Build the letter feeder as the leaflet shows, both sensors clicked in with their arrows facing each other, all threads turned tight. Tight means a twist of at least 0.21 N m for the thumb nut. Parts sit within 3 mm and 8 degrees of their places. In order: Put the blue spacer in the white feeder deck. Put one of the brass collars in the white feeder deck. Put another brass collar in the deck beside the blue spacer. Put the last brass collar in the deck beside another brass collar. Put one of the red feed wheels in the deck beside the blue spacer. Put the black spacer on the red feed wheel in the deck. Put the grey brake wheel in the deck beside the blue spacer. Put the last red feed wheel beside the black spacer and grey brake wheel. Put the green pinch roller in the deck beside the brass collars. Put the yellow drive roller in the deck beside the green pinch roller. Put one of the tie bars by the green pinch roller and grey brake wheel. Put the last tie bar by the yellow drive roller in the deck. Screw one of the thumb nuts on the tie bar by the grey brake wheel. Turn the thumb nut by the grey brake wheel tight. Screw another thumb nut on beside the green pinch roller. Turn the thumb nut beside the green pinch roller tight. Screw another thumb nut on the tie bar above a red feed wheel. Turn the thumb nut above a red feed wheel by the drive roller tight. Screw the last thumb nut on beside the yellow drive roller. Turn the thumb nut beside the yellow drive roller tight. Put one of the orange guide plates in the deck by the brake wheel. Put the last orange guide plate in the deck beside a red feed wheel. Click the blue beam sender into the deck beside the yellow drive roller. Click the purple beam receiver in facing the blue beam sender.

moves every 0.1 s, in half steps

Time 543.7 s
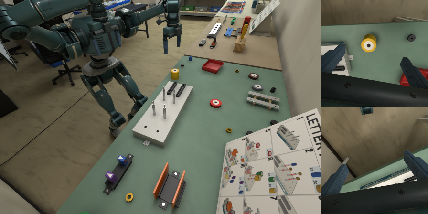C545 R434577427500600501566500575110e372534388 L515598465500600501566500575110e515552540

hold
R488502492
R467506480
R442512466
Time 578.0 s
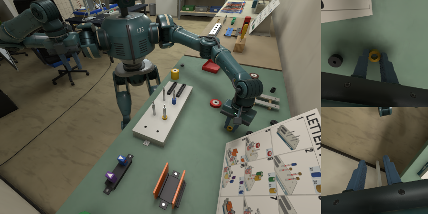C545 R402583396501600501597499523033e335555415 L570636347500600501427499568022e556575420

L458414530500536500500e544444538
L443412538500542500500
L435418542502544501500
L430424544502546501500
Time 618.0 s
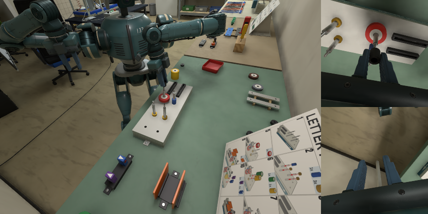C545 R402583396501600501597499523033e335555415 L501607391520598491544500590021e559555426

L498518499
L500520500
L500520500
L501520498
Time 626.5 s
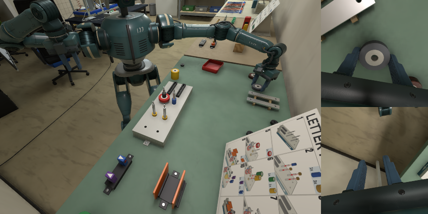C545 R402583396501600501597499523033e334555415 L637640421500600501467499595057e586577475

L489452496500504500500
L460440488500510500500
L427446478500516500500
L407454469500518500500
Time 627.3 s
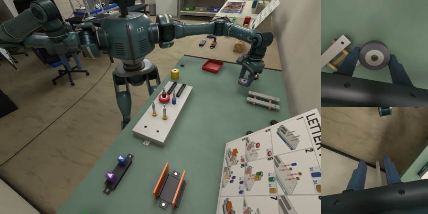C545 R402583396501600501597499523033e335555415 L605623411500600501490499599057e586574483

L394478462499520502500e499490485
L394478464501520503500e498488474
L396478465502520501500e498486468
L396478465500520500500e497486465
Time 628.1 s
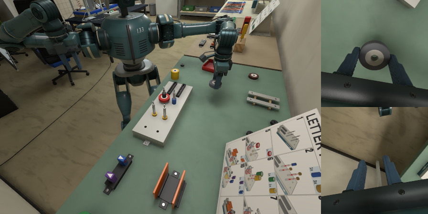C545 R402583396501600501597499523033e335555415 L561613396501600501518499598057e585568468

L398478466499520502500
L397478467499520502500
L398476466500518500500e470474427
L398478466500520500500e464474425
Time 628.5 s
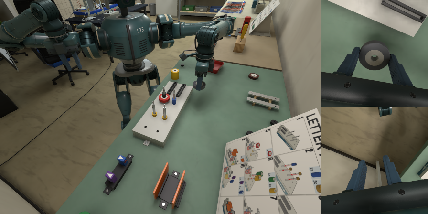C545 R402583396501600501597499523033e335555415 L539608388501600501532499595057e580564453

L400478466499520502500e459474427
L413482471499516502500
L432484477500512500500
L453488484500508500500
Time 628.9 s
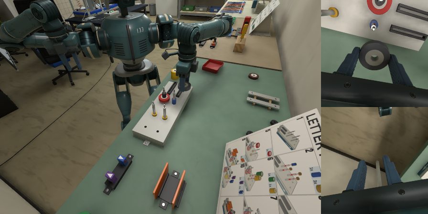C545 R402583396501600501597499523033e335555415 L522605383500600501543499590057e572560439

L470492490499506502500
L485496495
hold
hold
hold
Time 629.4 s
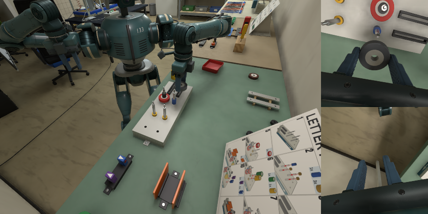C545 R402583396501600501597499523033e335555415 L519604382499600501544500590057e570559436

L487506506501500498500
L472510514
L467512516
L472510514
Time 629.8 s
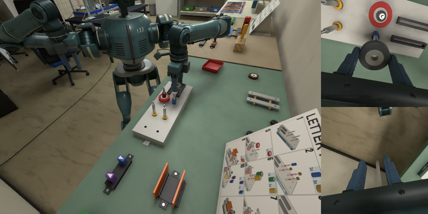C545 R402583396501600501597499523033e335555415 L515606384501600501544499590057e569559435

L485512508
L495516503
L499520502
L500520500
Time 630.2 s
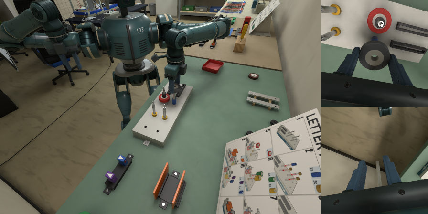C545 R402583396501600501597499523033e335555415 L513609385500600501544499590057e568561434

L500520500
L500520500
L500518500
L500514500
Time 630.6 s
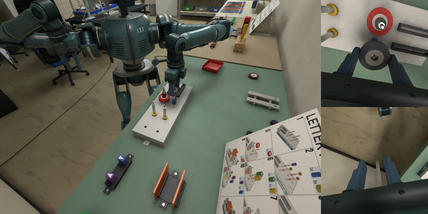C545 R402583396501600501597499523033e335555415 L513613385500600501544499590057e569563434

L500510500
L500508500
L500506500
hold
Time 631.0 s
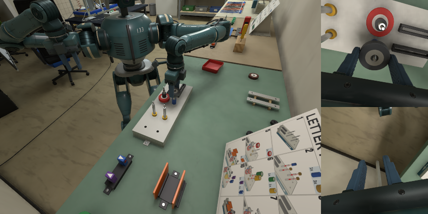C545 R402583396501600501597499523033e335555415 L513615385500600501544499590057e569564434

hold
hold
L500512500
L501524498
L501532498499500502500
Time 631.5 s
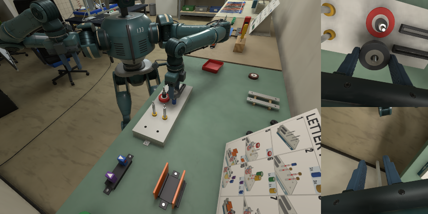C545 R402583396501600501597499523033e335555415 L513618385500600501544499590057e569565434

L500530500
L500524500
L500514500
L500506500
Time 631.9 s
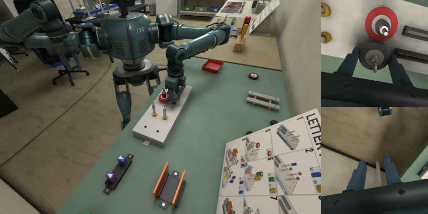C545 R402583396501600501597499523033e335555415 L513622385499600501544500590057e569567434

L501504498
hold
hold
hold
L500500500500500500510
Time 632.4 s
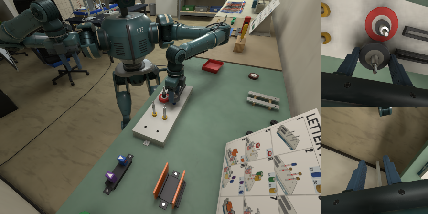C545 R402583396501600501597499523033e335555415 L513623385499600501544500590057e569567434

hold
hold
hold
hold
hold
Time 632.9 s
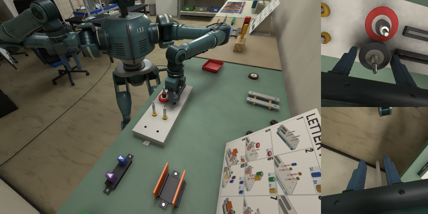C545 R402583396501600501597499523033e335555415 L513623385499600501544500590067e569567434

L500478500
L500450500e494468500
L500422500e493458502
L501408504
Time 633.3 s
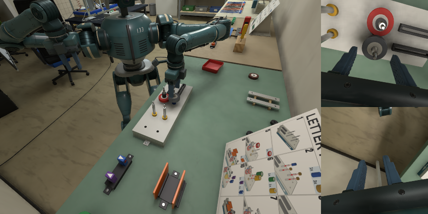C545 R402583396501600501597499523033e335555415 L513611385499600501544500590067e569562435

L509410524
L520422547
L530436567
L536450580
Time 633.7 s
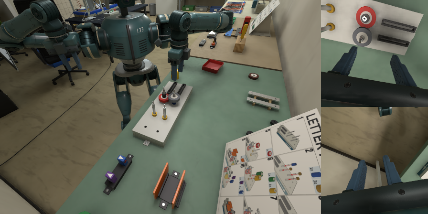C545 R402583396501600501597499523033e335555415 L517596395499600500544500590067e572557442

L538460587501500498500
L540464589
L541466592e532500580
L540470589e528506579
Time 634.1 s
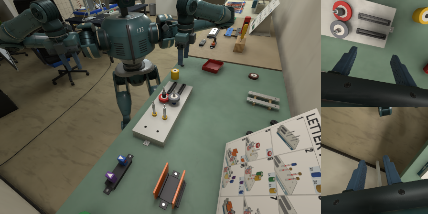C545 R402583396501600501597499523033e335555415 L525588414500600500544500590067e580556457

L535476577e521506570
L526480560
L518486542
L513492530
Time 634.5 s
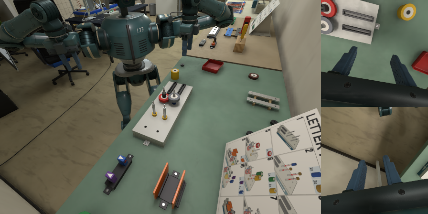C545 R402583396501600501597499523033e335555415 L530584426500600500544500590067e583558469

hold
L503498505
hold
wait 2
B501498504
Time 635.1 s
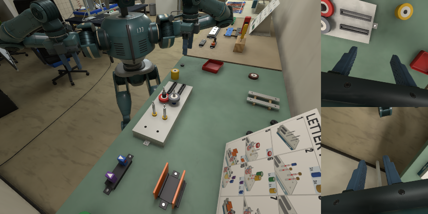C545 R402583396501600501597499523033e335555415 L531583427500600501544499590067e584558471

B503494510
B505489518
B508485525
B510481533
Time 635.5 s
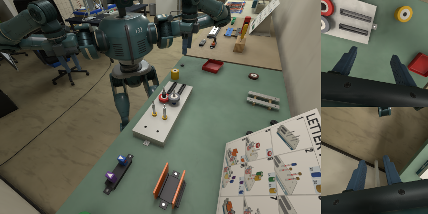C545 R403583391501600501596499527033e334555406 L530583428500600501540499592067e581558474

B512478539
B514474545
B516471551
B517469556
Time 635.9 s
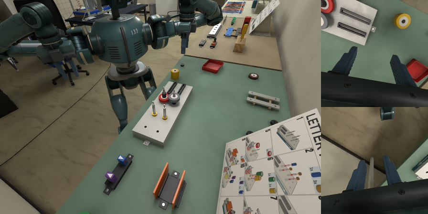C545 R406583380501600501593499537033e336555384 L528583430500600501530499595067e572558483

B518467560
B520465563
B521463565
B522462567
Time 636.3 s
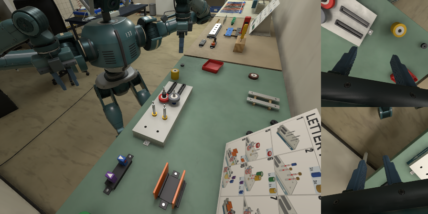C545 R414583360500600501583499555033e344555353 L523583434500600501510499599067e557558493

B521462568
B521462568
B521463566
B521464564
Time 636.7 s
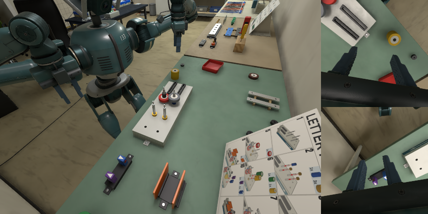C545 R425583342500600501571499571033e358555322 L518583436500600500490499600067e540558501

B520465562
B518467559
B516469555
B515472549
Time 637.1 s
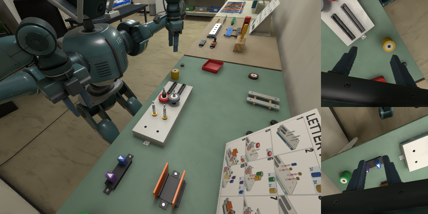C545 R438583328500600501557499582033e375555297 L513583437500600501473499596067e523558505

B514475544
B512479538
B509483530
B506486523
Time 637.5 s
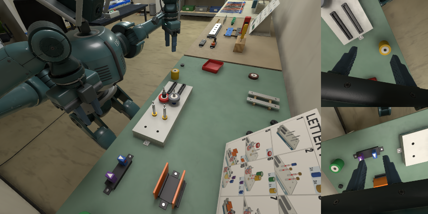C545 R448583321500600501548499588033e389555282 L510583437499600500462499593067e512558506

L500500500 B504490516
B503495509
hold
hold
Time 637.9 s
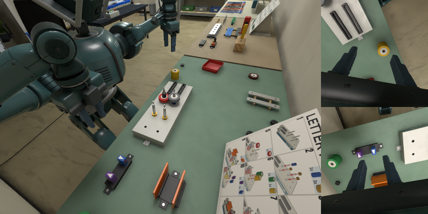C545 R451583319500600501545499589033e393555279 L509583437499600500459499591067e509558506

hold
hold
hold
R511512480500508500540
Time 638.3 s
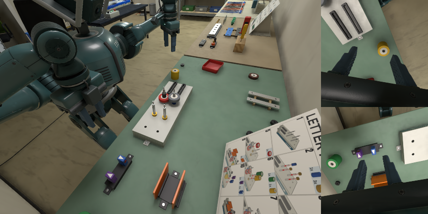C545 R451583319500600501545499589033e393555279 L510583437499600500460499591067e509558506

R522524459500516500540
R536538436500524500540
R543546422499530502500
R548552413499534502500
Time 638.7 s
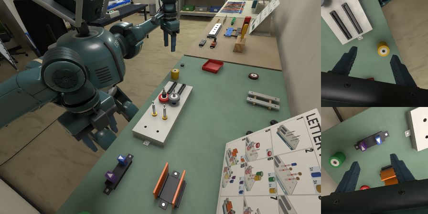C545 R459591305499600502561499579065e393559278 L510583437499600500460499591067e509558506

R549552411498534499500
R548552413498534499500
R548550413498534499500e518504498
R550550414498534499500
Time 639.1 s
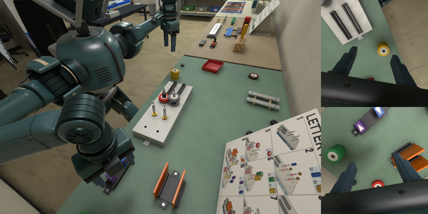C545 R469602287499600502579500562074e396562277 L510583437499600500460499591067e509558506

R550548414496534499500
R550552414498534499500
R548552413498534499500
R548550415498534499500
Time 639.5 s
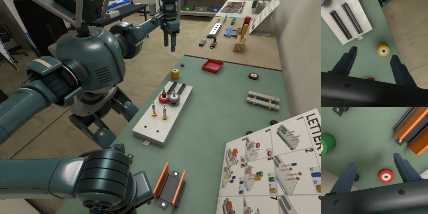C545 R479613269499600502592500540074e405563276 L510583437499600500460499591067e509558506

R550548415498534499500
R550550414498534499500
R550550415498532499500e574510512
R543542430498526499500
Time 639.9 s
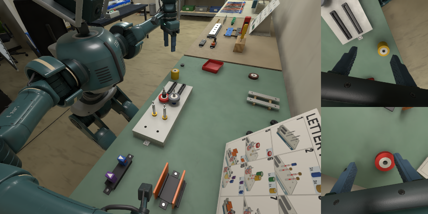C545 R489623251499600502599501517074e419565278 L510583437500600500460499591067e509558506

R536532443496522499500
R524522460496516499500
R517514474499510497500
R510506489
